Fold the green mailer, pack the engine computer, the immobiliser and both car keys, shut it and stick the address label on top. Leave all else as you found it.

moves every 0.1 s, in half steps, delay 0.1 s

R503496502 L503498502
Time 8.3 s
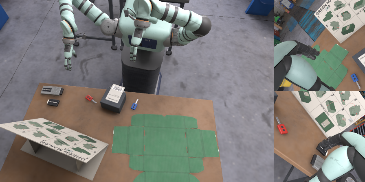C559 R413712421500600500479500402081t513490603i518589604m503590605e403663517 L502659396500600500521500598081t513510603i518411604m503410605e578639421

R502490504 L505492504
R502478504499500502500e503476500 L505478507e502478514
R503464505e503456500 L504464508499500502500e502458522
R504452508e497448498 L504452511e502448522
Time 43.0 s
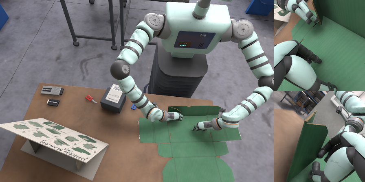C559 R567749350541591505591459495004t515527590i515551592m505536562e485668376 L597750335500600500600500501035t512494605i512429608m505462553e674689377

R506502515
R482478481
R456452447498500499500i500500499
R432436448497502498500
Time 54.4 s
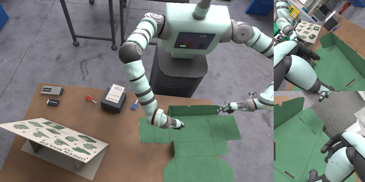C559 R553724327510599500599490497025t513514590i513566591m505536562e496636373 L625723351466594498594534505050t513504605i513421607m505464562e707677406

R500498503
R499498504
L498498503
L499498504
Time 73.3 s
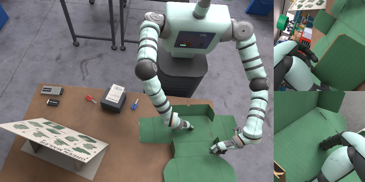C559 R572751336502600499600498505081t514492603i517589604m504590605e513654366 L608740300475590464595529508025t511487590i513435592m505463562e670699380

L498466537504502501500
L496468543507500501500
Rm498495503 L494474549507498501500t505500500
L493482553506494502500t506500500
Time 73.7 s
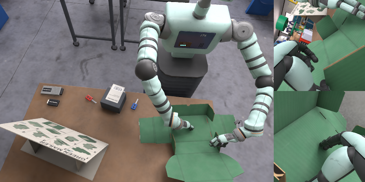C559 R572751336502600499600498505081t514492603i517589604m505590605e513654366 L608734308475591468595529509025t510486590i513435592m505463562e678697383

Rt500502500 L493488553506492502500
Rm498495503 L492496552507494501500t507501500
L492504548507494501500
L495510542506494502500
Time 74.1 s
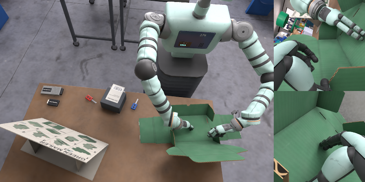C559 R572751336503600499600497505081t513492602i517589604m504591605e513654366 L606731319476593470595529514024t513486590i513435592m505463562e685695388

Rm498494502 L496514537503494502500t505502501
L496514530503494502500
L497514520
Rm498494502 L497510510t501501501
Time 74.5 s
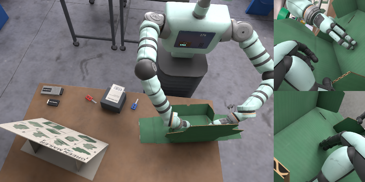C559 R572751336503600499600497505081t513492602i517589604m504590605e513654366 L605734327477593472594529519025t516487590i513435592m505463562e689695392

R499516502 L499506504503500500500
R499508502 L499506502t500501501
R497496500
R497476500t500500501 Lt500502501
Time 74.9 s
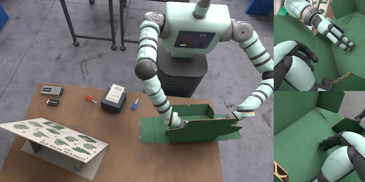C559 R572751337502600500600498505081t513494603i517589604m503590606e513654366 L605734328477593473594529519025t515486590i513435592m505463562e690695392

R499460502t500497501
R499468502t500496501m501502499
Rt500497500m501504498 Lt499502501
Rm501504498 Lt499502501
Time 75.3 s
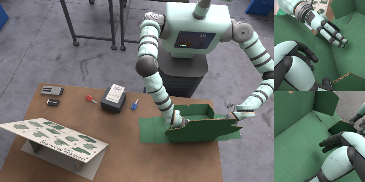C559 R572745336500600500600500505081t513490603i517589604m502586607e513648366 L605734328477594473594528519025t515486590i513435592m505463562e690695392

Rm501503499 Lt499502501
hold
Lt498503501
L501504498499500502500
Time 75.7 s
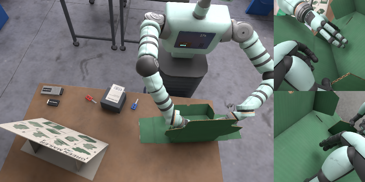C559 R572745336500600500600500505081t513490603i517589604m503590605e514647366 L605734328477594473594528519025t514486590i513435592m505463562e690695392

R498498499
hold
L498506499
Lt499502500
hold
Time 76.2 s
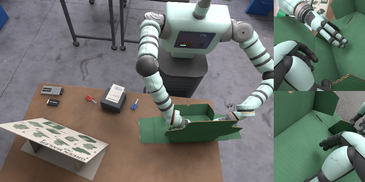C559 R572745336500600500600500505081t513490603i517589604m504590605e514648366 L605734328477593473594529520025t513487591i513435592m505463562e690695392

hold
Lt501502501
hold
hold
Lt500502500
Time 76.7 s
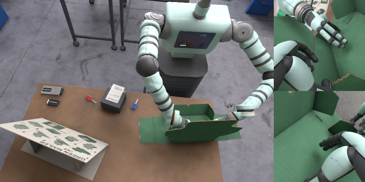C559 R572745336500600500600500505081t513490603i517589604m504590605e514648366 L605734328477593473594529520025t513487591i513435592m505463562e690695392

hold
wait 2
Lt501502500
hold
Lt502502500
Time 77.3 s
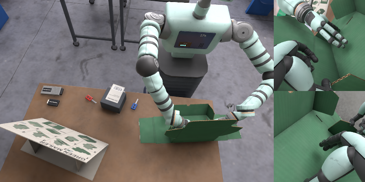C559 R572745336500600500600500505081t513490603i517589604m504590605e514648366 L605734328477593473594529519026t514487590i513435592m505463562e690695392

Lt502502500
Lt502501500
Lt503501500
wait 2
R489446507488500493500t500510501i500493501m500494500
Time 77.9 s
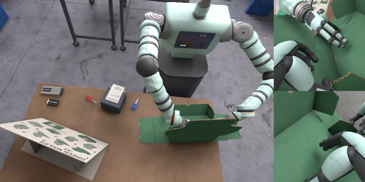C559 R572745336500600500600500505081t513490603i517589604m504590605e514648366 L605734328477593473594529519025t515487590i513435592m505463562e690695392

R479396514474500484500t500515501i500487501m500489500
R459402529465502477500t500515501i500487501m500488500 Lt502502500
R442430541461506469500t500512500i500489500m500488500
R432454553461508466500t500512500i500489500m500488500
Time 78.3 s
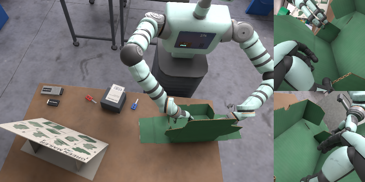C559 R566728340513597479599488504061t513504605i517576606m504579605e497638372 L605734328477593473594529519025t516487590i513435592m505463562e690695392

R428472561461508466500t500506500i500490500m500488500
R438498552460508470500t500506500i500496500m500490500
R464542525454512481500t500504500i500496500m500495500
R489572504453514491500i500496499m500499499
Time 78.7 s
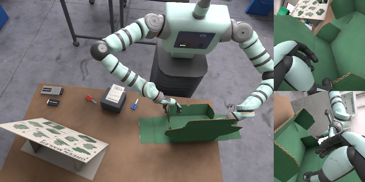C559 R553725350531581450594468505040t513513605i517566606m504565605e463657394 L605734328477593473594529519026t516487590i513435592m505463562e690695392

R498570493470512496500t501517497i500487498m500495499
R499556492t500502500i500498500m500499500
R500544490t499498500i500502500
R503532490
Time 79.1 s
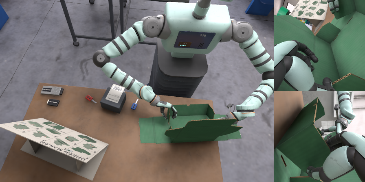C559 R553739347529570435594466505026t513522604i517559605m504562605e459684406 L605734328477593473594529519026t516487590i513435592m505463562e690695392

R503516487
R501504483t500498500
R502500481
R502500481
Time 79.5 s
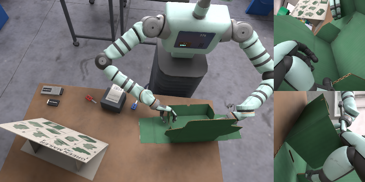C559 R553742344529570435594466505035t512516604i517563605m504563605e462689406 L605734328477593473594529519026t516487590i513435592m505463562e690695392

R501500483
R501502483 Lt502501500
R502502481
R502504481
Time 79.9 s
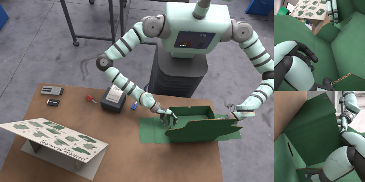C559 R553743340529570435594466505035t512515604i517563605m504563605e463689404 L605734328477593473594529519026t516487590i513435592m505463562e690695392

R501506483
R501506483
R503508484
R503508487
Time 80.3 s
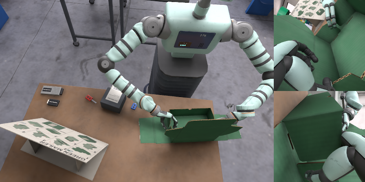C559 R554744336529570435594466505035t512515604i517563605m504563605e465690401 L605734328477593473594529519025t516487590i513435592m505463562e690695392

R501504493
hold
R500500500
hold
hold
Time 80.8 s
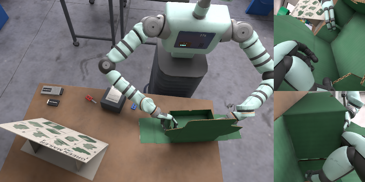C559 R554745334529571435594466505035t512515604i517563605m504563605e466691400 L605734328477593473594529519025t516487590i513435592m505463562e690695392

R502500501t500503500i500498500m500497500
R503500502t500505500i500496500m500495500
Rm500495500
Rt500504500i500496500m500495500
R502504501t500504500i500496500m500495500
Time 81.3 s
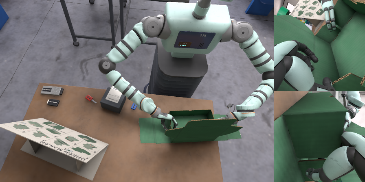C559 R554745334529571435594466505027t513520604i517559605m504559605e467691400 L605734328477593473594529519025t516487590i513435592m505463562e690695392

R500508503m500495500
R500508503t500504500i500497500m500495500
Rt500504500i500496500m500495500
Rt500504500m500495500
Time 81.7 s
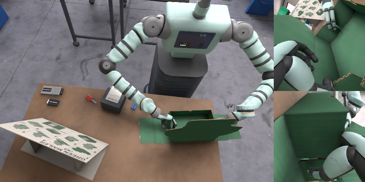C559 R554746334529571436594466504018t513523604i517556605m504553605e467691400 L605734328477593473594529519025t516487590i513435592m505463562e690695392

Rt500504500i500496500m500495500 Lt502501501
Rt500504500i500496500m500495500
Rt500504500m500495500
Rt500504500i500496500 Lt501501501
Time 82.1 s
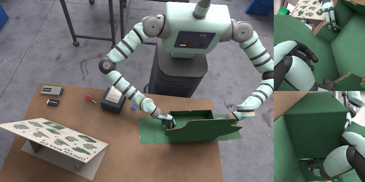C559 R554746334529571436594466504008t513528604i517551605m504547606e467691400 L605734328477593473594529519025t516487590i513435592m505463562e690695392

Rt500504500i500496500m500500499
Rt500498500i500502500m500505499
Rt500495500i500504500m500507499 Lt500502501
Rt500494499m500507499
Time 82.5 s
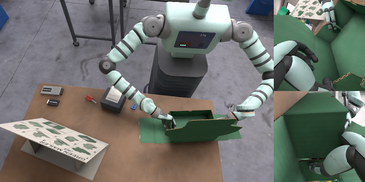C559 R554746334529571436594466504007t513530605i517549605m504549605e467691400 L605734328477593473594529519025t516486590i513435592m505463562e690695392

Rt500497500m500503500 Lt499502501
hold
R502502504
R501496506m500499500 Lt499502501
R501494506 Lt499503501
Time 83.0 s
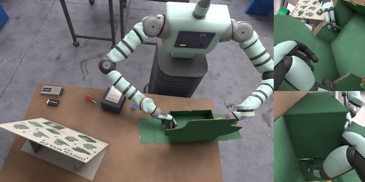C559 R554746334529571436594466504015t513526604i517552605m504554605e467691400 L605734328477593473594529519025t516486590i513435592m505463562e690695392

R501492506
Lt498503501
hold
Lt498502500
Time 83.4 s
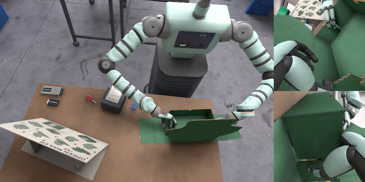C559 R554745335529570435594466505014t513526605i517552605m504553605e466691400 L605734328477593473594529520026t515487591i513435592m505463562e690695392

hold
hold
hold
R503498500
Lt500502500
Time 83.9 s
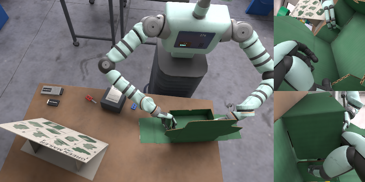C559 R554744335529570435594466505014t513526605i517552605m504553605e466691400 L605734328477593473594529520026t514487590i513435592m505463562e690695392

hold
Lt501502500
Lt501502500
hold
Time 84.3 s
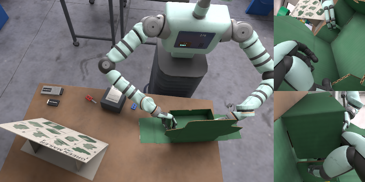C559 R554744335529570435594466505014t513526605i517552605m504553605e466691400 L605734328477593473594529520026t515487590i513435592m505463562e690695392

Rt500505500i500496500m500496500 Lt502502500
R503502500
R503504500t500505500i500495500m500495500
R500504500t500505500i500495500m500495500 Lt502502500
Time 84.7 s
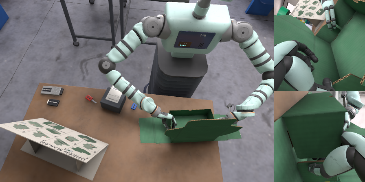C559 R554745334529570435594466505008t513529605i517549605m504550605e466691400 L605734328477593473594529519026t516487590i513435592m505463562e690695392

R499504502t500500499i500495500m500495500
R502504501t500499500i500495500m500495500 Lt502501500
Rt500504499i500499499m500499499
Rt501510497i500497498m500499498
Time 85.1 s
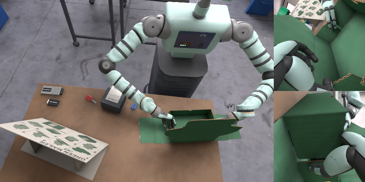C559 R554745334529571435594466505003t512529605i517544606m504546606e466691400 L605734328477593473594529519026t516487590i513435592m505463562e690695392

Rt502515495i500495497m500498498 L502500501
L502492504499498502500t501502500
Rt502511496m500496498 L508482509
Rt502510497m500495498 L519472515
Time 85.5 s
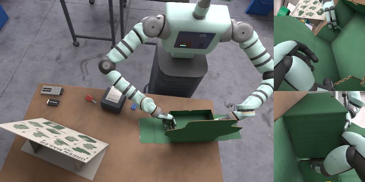C559 R554745334529571436594466505000t512533604i518544604m503547605e467691400 L605733328477593472594529520027t517488590i513435592m505463562e690695393

L541472525504504501500t497499500
L578486537511510499500t496499500
L604500542517516498500
L610506539520520498500t498499500
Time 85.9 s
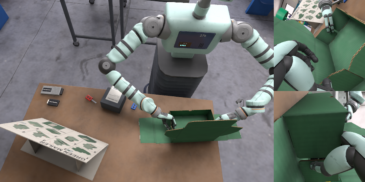C559 R554745334529571435594466505000t512533604i518544604m503547605e467691400 L618730335477595478595527517026t514488590i513435592m505463562e698689398

L602510530521520499500
L593514521521520499500
L588526514517516495500
L584546511510508488500
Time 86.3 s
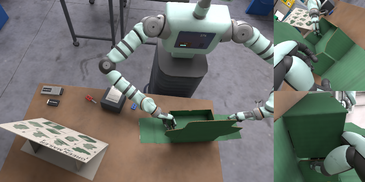C559 R554745334529571435594466505000t512533604i518544605m503547605e467691400 L640733341476597495597525507025t513487590i513435592m505463562e705685406

L569568507505502481500
L543588504503502480500
L520578503501502483500
L507540501
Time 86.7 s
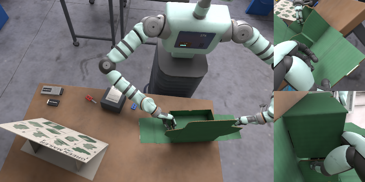C559 R555745334529571435594466505000t512533604i518544605m503547605e467691400 L653749342487599500599513505025t513487590i513435592m505463562e704688407

hold
hold
hold
Ri499494497m501494497
L499498502500500503500
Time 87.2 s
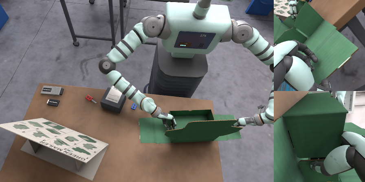C559 R554745334529571435594466505000t512533604i518544605m503547605e467691400 L654752342490599499599510505025t513487590i513435592m505463562e703690407

L500506503499500520500
L503516502497500542500
L503520500497498552500
L500520500496498550500e456570503
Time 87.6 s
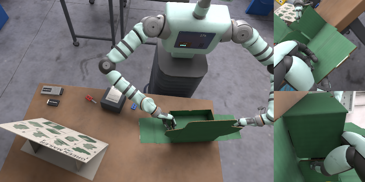C559 R554745334529571435594466505000t512533604i517544604m504547605e467691400 L654754342474597499596526505025t513487590i513435592m505463562e701695408

L492512501496500537500e459558500
L480502502498500524500e468538498
L476494501499500514500e478524498
L479490501500500510500e486516499
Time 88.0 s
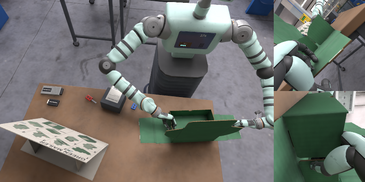C559 R555745334529571435594466505000t512533604i517544604m504547605e467691400 L651757342447585497584553505025t513487590i513435592m505463562e693707409

L486484502499500507500e492510501
Rt503509497 L496476502501500506500e498506503
L499470502e501504506
L497464500e501504506
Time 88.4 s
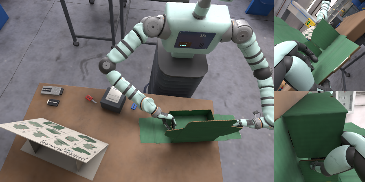C559 R554745334529571435594466505000t512533604i517544604m504547605e467691400 L648754342442581497581558505025t513487590i513435592m505463562e692709410

L494456501e501502508
L490450502e501502508
L486450502500500497500
L482450501499500494500
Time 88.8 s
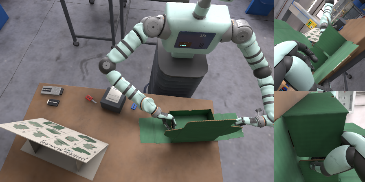C559 R554745334529571435594466505000t512533604i517544604m504547605e467691400 L647745342442581497581558505025t513487590i513435592m505463562e693710412

L474448500500500490500
L469448501500500487500
L459446500501500486500
L448442497503500484500
